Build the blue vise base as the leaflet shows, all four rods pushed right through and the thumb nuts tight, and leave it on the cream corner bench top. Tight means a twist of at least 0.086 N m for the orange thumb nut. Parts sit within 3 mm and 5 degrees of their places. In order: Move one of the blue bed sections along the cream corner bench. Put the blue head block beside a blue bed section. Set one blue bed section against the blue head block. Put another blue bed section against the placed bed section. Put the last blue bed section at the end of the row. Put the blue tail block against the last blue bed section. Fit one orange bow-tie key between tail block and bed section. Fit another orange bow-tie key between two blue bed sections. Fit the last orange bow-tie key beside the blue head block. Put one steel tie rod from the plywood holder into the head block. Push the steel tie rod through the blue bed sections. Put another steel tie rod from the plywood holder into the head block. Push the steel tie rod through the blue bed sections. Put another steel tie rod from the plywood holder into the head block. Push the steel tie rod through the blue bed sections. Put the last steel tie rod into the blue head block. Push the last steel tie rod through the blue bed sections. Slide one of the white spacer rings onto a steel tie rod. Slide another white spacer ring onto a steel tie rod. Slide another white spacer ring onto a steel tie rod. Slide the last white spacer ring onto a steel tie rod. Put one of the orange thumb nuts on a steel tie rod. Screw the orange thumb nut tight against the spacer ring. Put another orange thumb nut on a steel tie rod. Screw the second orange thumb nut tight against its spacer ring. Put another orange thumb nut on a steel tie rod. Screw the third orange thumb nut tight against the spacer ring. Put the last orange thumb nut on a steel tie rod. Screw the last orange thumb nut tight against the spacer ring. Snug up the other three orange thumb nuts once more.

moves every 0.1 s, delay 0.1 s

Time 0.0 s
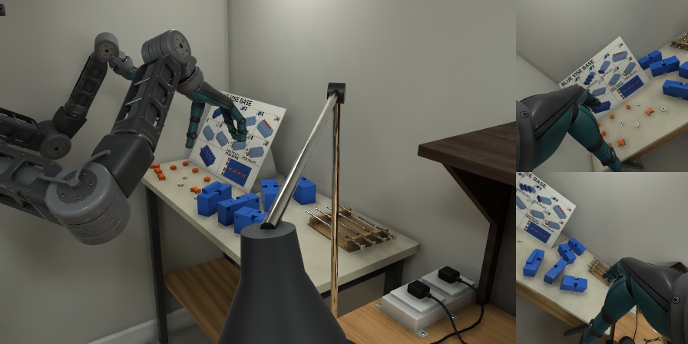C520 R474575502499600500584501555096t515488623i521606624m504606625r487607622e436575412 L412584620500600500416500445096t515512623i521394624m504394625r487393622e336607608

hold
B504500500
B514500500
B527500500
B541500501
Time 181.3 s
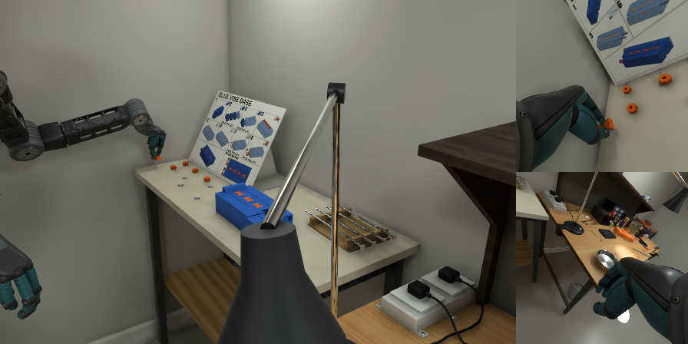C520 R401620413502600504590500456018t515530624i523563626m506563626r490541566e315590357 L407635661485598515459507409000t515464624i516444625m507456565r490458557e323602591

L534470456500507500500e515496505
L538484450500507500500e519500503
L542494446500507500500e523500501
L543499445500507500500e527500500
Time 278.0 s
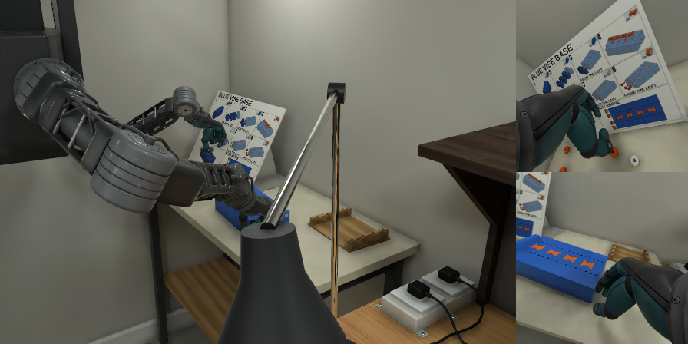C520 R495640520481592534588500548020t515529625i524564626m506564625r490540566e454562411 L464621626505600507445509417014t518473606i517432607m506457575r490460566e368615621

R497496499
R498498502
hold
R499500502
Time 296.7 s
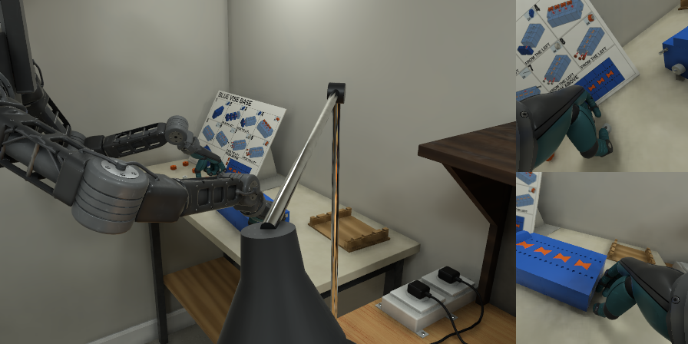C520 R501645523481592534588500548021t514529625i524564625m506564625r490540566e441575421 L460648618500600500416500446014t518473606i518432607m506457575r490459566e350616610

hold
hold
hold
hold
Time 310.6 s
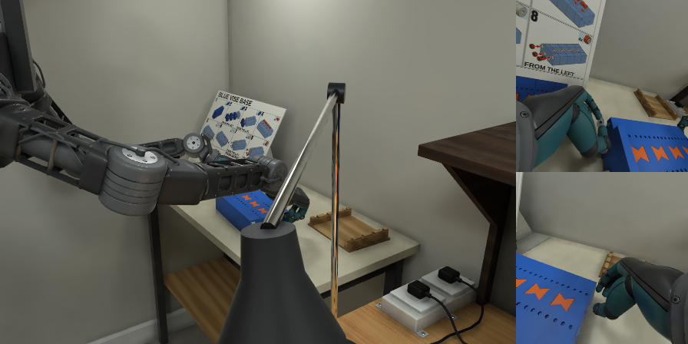C520 R517638531482592534588500547021t514529625i524564625m506564625r490540566e446574435 L491640588539555426417486446005t518468606i518439607m507456569r490459561e362618597

L501502499
L500503499
L500503499
L500503499
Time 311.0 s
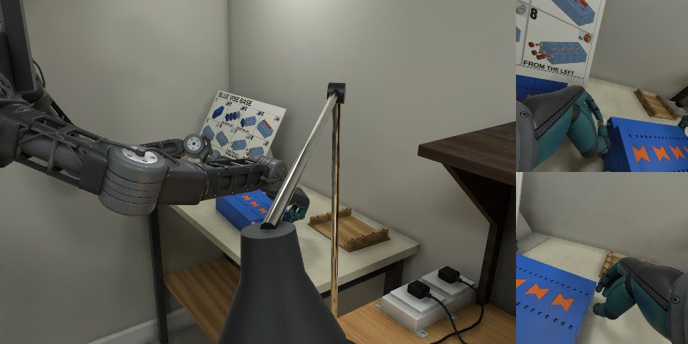C520 R517638531482592534588500547021t514529625i524564625m506564625r490540566e446574435 L491641588539555426417486446005t518468606i518439607m507456569r490459561e362618597

L501502499
L501501499
hold
hold
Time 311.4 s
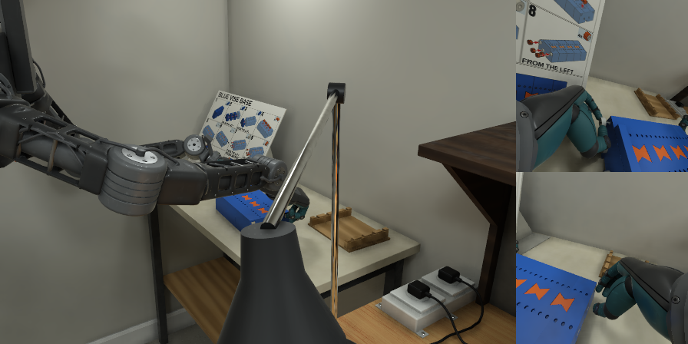C520 R517638531482592534588500547021t514529625i524564625m506564625r490540566e446574435 L491642588539555426417486446005t518468606i518439607m507456569r490459561e362618597

hold
hold
hold
L501500498503503503500
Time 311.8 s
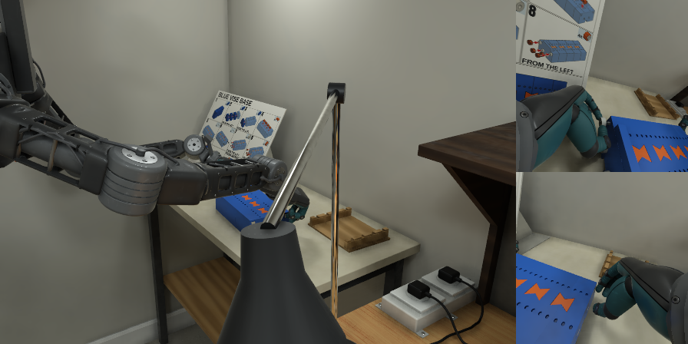C520 R517638531482592534588500547021t514529625i524564625m506564625r490540566e446574435 L491642588539555426417486446005t518468606i518439607m507456569r490459561e362618597

L502499496506505505500
L504498496508506507500
L503499496508506507500
Li500501500
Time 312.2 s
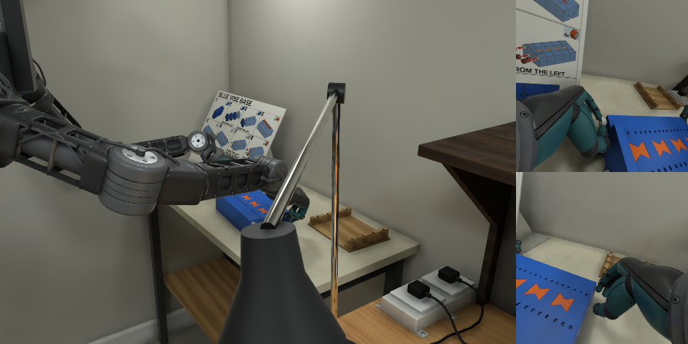C520 R517638531482592534588500547021t514529625i524564625m506564625r490540566e446574435 L492642586528565429414483451005t518468606i518439607m507456569r490459561e367615599

L500500499t500501500i500499500
Lt500504500i500497500
Li500497500
hold
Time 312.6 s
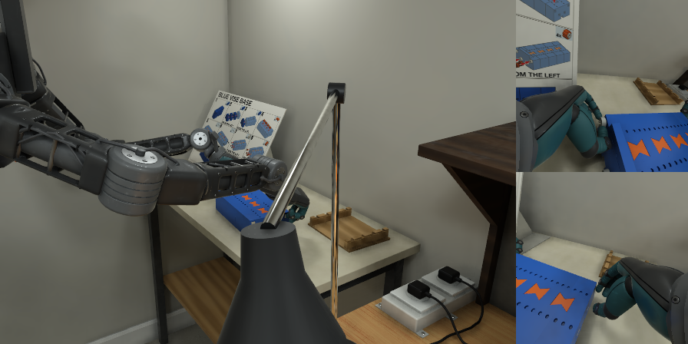C520 R517638531482592534588500547021t514529625i524564625m506564625r490540566e446574435 L492642586526566430414483452009t518470606i518437608m507456569r490459561e368614599

hold
L499499502
L497498506
L494497511i500499500m500500502r500500501
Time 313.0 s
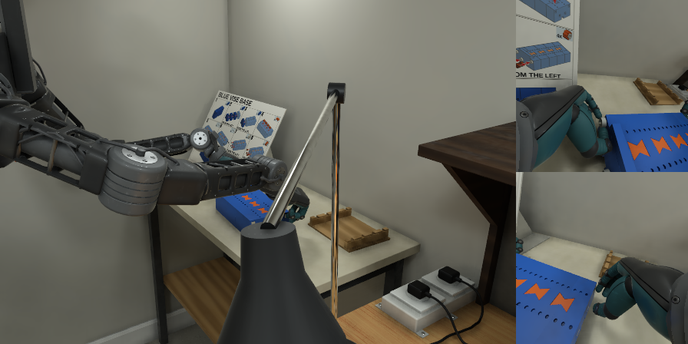C520 R517638531482592534588500547021t514529625i524564625m506564625r490540566e446574435 L491641587526566430414483452011t518472606i518436608m507456569r490459561e367614600

L493497514m500500504r500501503
L495497509r500501504
L498499503m500500503
Lr500500502
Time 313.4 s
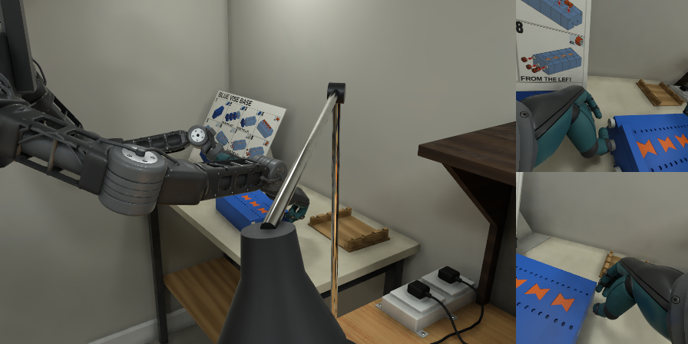C520 R517638531482592534588500547021t514529625i524564625m506564625r490540566e446574435 L489640591526566430414483452011t518472606i518435608m507456573r490460565e365614602

hold
Lm500500501
hold
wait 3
L496486509503499502500t499502500i499498500
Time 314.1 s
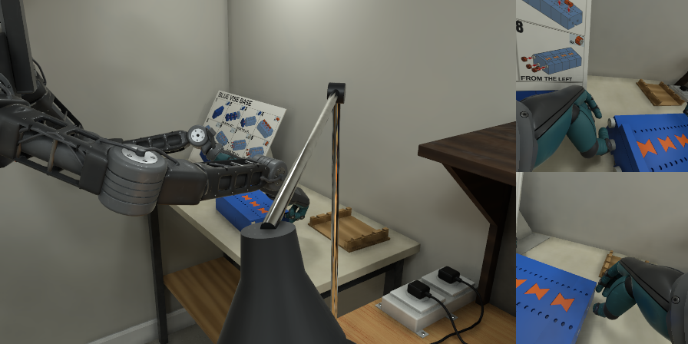C520 R517638531482592534588500547021t514529625i524564625m506564625r490540566e446574435 L489640591526566430414483452011t518472606i518435608m507456574r490460566e365614602

L491471517505498503500
L489464521506498504500
L490468519506498504500i500499500
L494480511
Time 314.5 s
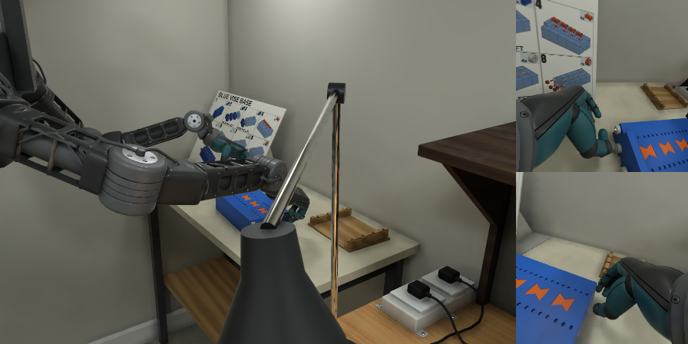C520 R517638531482592534588500547021t514529625i524564625m506564625r490540566e446574435 L486629598525572436416483448014t517474606i517433608m507456574r490460566e364612607

Lt501500500
hold
L500500500
hold
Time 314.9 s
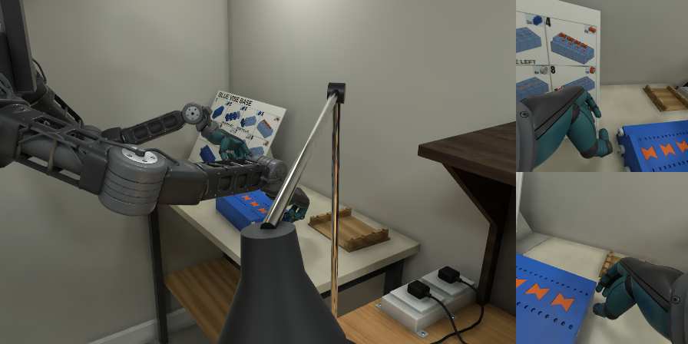C520 R517638531482592534588500547021t514529625i524564625m506564625r490540566e446574435 L485626600525574437417483447015t517474606i517432608m507456574r490460566e364611609

hold
hold
L500500500
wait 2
L500500501501500500500
L496501503503500501500
L490504508507500502500e494505495
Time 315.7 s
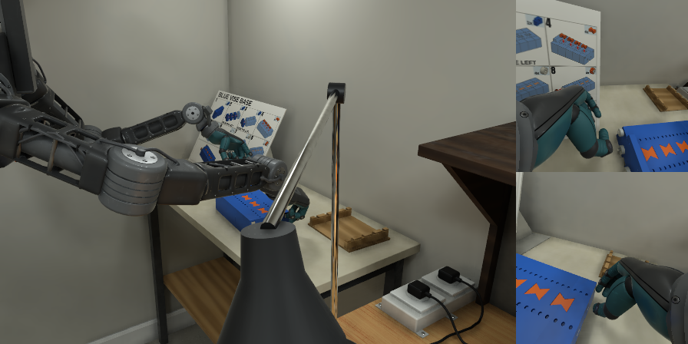C520 R517638531482592534588500547021t514529625i524564625m506564625r490540566e446574435 L485626600525574438417484447015t517474606i517432608m507456574r490460566e364611609

L482507515512499503500e490511489
L474508522516497504500e486514486
L466508530520495506500e482515484
L457507538522493509500e480515482
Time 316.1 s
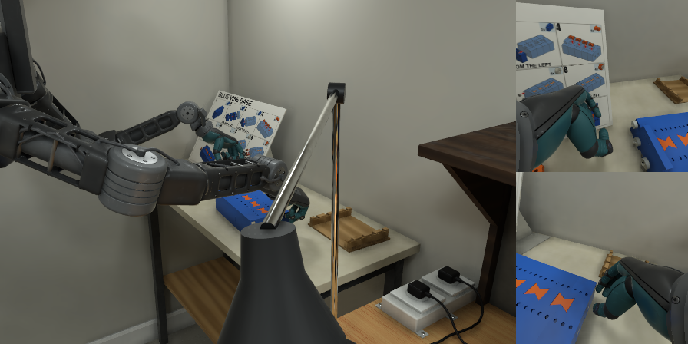C520 R517638531482592534588500547021t514529625i524564625m506564625r490540566e446574435 L476629608523586454419490442015t518474606i517432608m507456574r490460566e358616604

L450506543521491511500e478515481
L444505545520489512500e478514481
L441503543518488513500e478511482
L444501536515488513500e481509485
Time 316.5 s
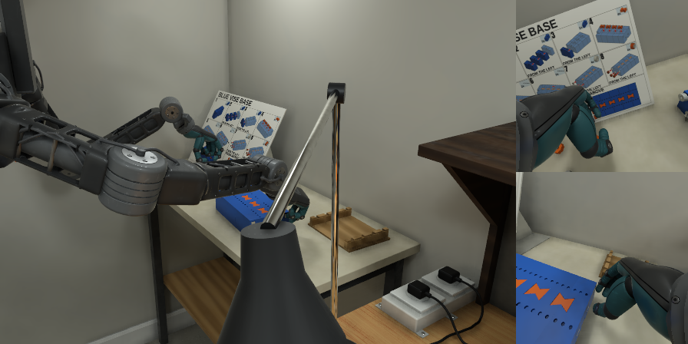C520 R517638531482592534588500547021t514529625i524564625m506564625r490540566e446574435 L457632625514597481427497431015t518474606i517432608m507456574r490460566e351621598

L454499528511490511500e486506488
L468499518507493508500e491504492
L484499509504496504500e496501497
L495500503
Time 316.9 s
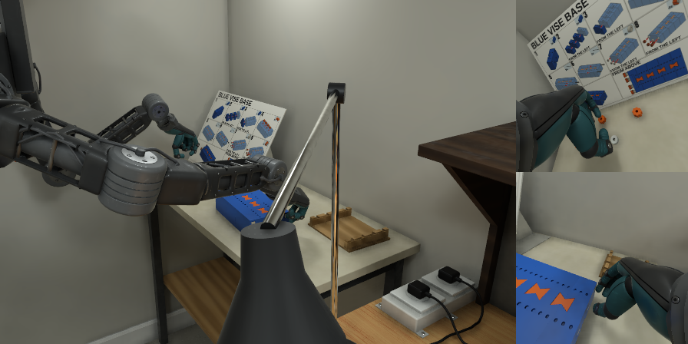C520 R517638531482592534588500547021t514529625i524564625m506564625r490540566e446574435 L437632638501600498438500421015t518474606i517432608m507456574r490460566e344624592

hold
hold
hold
L500517499500500501500e491500503
L500533499e483500507
